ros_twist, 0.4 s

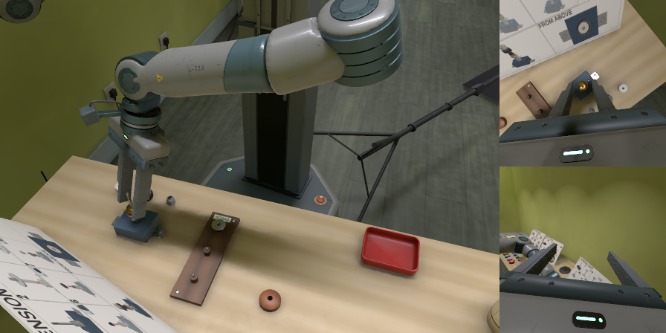R 520 -172 1388, 69 72 -7, 72 -69 0, 128. L 626 15 872, 30 -12 -95, -38 -93 0, 45. Camera 989 467 1463, -64 -34 -69, -45 89 -2

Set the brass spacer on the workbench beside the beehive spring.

right_twist: {linear: {x: 0.000, y: 0.000, z: 0.000}, angular: {x: 0.00, y: 0.00, z: 0.00}}
right_gripper: {position: 0.128}
left_twist: {linear: {x: 0.001, y: 0.003, z: 0.002}, angular: {x: 0.00, y: 0.00, z: 0.00}}
left_gripper: {position: 0.011}
